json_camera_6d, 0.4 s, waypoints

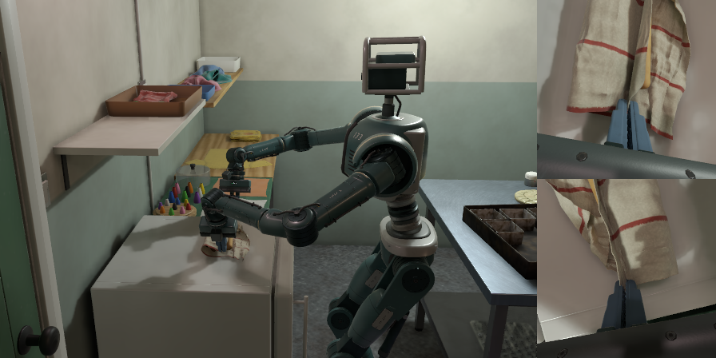R -126 122 1933, -4 100 -3, -99 -3 11, 2. L -148 218 1678, 6 74 67, 99 3 -12, 2. Base. Camera 773, 0 -95 -32
{"right": {"position": [-0.126, 0.122, 1.933], "rotation": [-0.108, -0.035, -0.993, -0.993, -0.033, 0.110], "gripper": 0.002}, "left": {"position": [-0.148, 0.218, 1.678], "rotation": [0.114, -0.675, 0.729, 0.992, 0.034, -0.123], "gripper": 0.002}, "base": [0.000, 0.000, 0.000]}

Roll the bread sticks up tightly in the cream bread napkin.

{"right": {"position": [-0.137, 0.115, 1.934], "rotation": [-0.109, -0.030, -0.994, -0.993, -0.033, 0.110], "gripper": 0.004}, "left": {"position": [-0.158, 0.210, 1.676], "rotation": [0.114, -0.672, 0.731, 0.992, 0.033, -0.124], "gripper": 0.005}, "base": [0.000, 0.000, -0.001]}
